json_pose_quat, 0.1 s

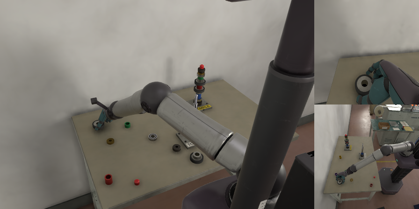R 787 303 791, 21 50 -84, 92 -38 0, 41, tips 15 8 125, 15 85 126, 6 44 74, -10 40 66, -22 39 59. Camera -259 401 1605, 77 -29 -57, -35 -94 1
{"arm": {"position": [0.787, 0.303, 0.791], "rotation": [0.157, -0.798, -0.532, -0.235], "gripper": 0.041, "thumb": [0.015, 0.008, 0.125], "index": [0.015, 0.085, 0.126], "middle": [0.006, 0.044, 0.074], "ring": [-0.010, 0.040, 0.066], "little": [-0.022, 0.039, 0.059]}}

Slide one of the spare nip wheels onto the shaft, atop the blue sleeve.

{"arm": {"position": [0.787, 0.304, 0.789], "gripper": 0.036, "thumb": [0.015, 0.012, 0.125], "index": [0.015, 0.081, 0.126], "middle": [0.007, 0.044, 0.073], "ring": [-0.010, 0.040, 0.065], "little": [-0.021, 0.039, 0.059]}}
